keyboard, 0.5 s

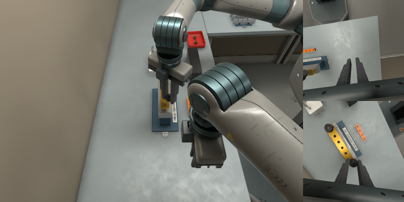R 32 551 435, 1 100 0, 76 -1 -65, 26. L 85 490 190, 0 100 0, -1 0 -100, 16. Base. Camera 729, -4 79 61, 100 5 0

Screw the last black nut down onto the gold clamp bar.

R> a5 f8 w1 x26
